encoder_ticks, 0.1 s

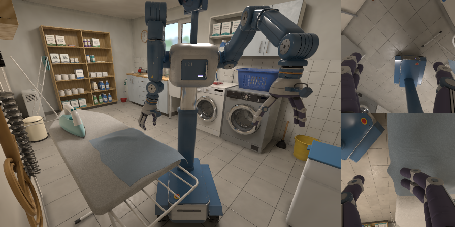R joints 133 -3 133 -67 -15 109, 354 -282 928, -11 -27 -96, 78 -62 9, 67, tips 0 -72 145, 12 12 147, -12 12 147. L joints 129 0 67 0 -61 90, 660 225 1089, 0 0 -100, 0 -100 0, 126, tips 0 75 145, 12 -74 147, -12 -74 147. Torso joints 817. Camera 1152 -136 1296, -94 -1 -34, -1 100 0
3561,2010,3561,1291,1882,3284,67,0,-72,145,12,12,147,-12,12,147,3515,2048,2808,2048,1351,3073,126,0,75,145,12,-74,147,-12,-74,147,817

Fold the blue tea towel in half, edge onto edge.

3550,1971,3573,1254,1854,3453,67,0,-72,145,12,12,147,-12,12,147,3513,2047,2805,2048,1350,3073,126,0,75,145,12,-74,147,-12,-74,147,817
